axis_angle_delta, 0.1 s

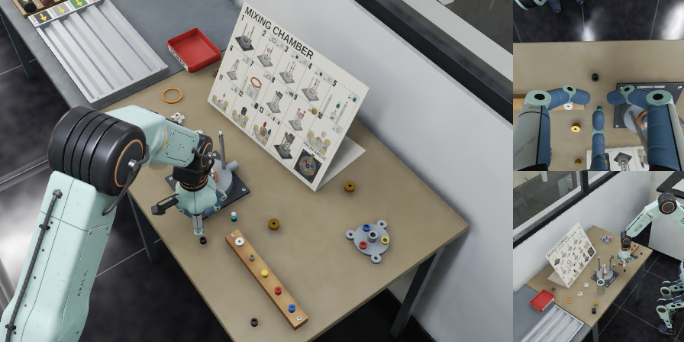R 440 138 87, 0 0 -100, 72 70 0, 28, tips 0 -22 132, 19 11 132, -19 11 132. Base. Camera -10 -431 1235, 45 39 -81, 65 -76 -1

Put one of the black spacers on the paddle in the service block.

position: -0.6 -0.4 -4.3; rotation: -0.01 0.01 1.00 5.2; gripper: 2.7; thumb: 0.0 0.1 0.0; index: 0.0 0.0 0.0; middle: 0.0 0.0 0.0
